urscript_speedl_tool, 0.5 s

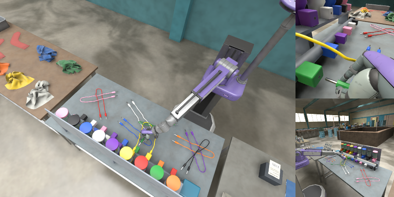R 27 1254 448, -28 84 -47, -87 0 50, 0, tips 16 35 122, 16 59 122, 7 32 69, -7 29 63, -17 31 56. Base. Camera 1309, 5 83 56, 100 -6 0

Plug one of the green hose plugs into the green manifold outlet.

speedl(in_tool([0.014, 0.000, 0.008, 0.03, 0.02, -0.06]), a=5)
rq_move(255)
set_thumb([0.000, 0.000, 0.000])
set_index([0.000, 0.000, 0.000])
set_middle([0.000, 0.000, 0.000])
set_ring([0.000, 0.000, 0.000])
set_little([0.000, 0.000, 0.000])
set_base([0.000, 0.000, 0.000])
